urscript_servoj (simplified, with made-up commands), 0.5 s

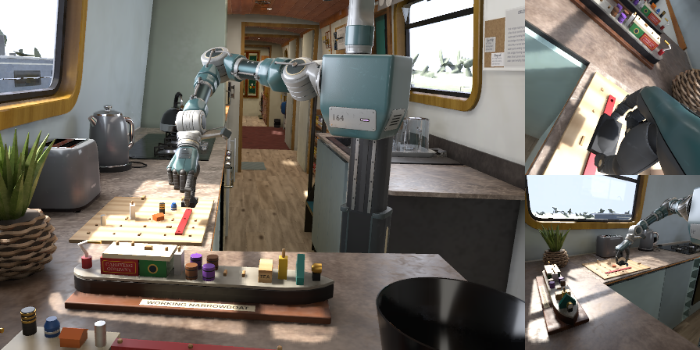R joints 42 100 -74 124 84 -22 -8, 371 -320 74, 1 2 -100, 85 53 2, 34, tips 15 14 124, 15 80 125, 6 45 63, -10 42 56, -22 42 51. Torso joints 808. Base. Camera 1281 546 419, -80 -56 -21, -57 82 4
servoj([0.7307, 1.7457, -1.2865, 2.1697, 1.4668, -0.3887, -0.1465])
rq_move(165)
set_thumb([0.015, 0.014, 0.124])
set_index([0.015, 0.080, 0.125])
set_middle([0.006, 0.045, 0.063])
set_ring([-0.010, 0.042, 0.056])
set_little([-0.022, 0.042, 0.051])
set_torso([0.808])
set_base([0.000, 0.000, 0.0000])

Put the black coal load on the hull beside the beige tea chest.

servoj([0.8188, 1.3267, -1.1701, 2.2015, 0.9690, -0.7798, 0.4406])
rq_move(206)
set_thumb([0.015, 0.025, 0.123])
set_index([0.016, 0.071, 0.124])
set_ring([-0.011, 0.042, 0.056])
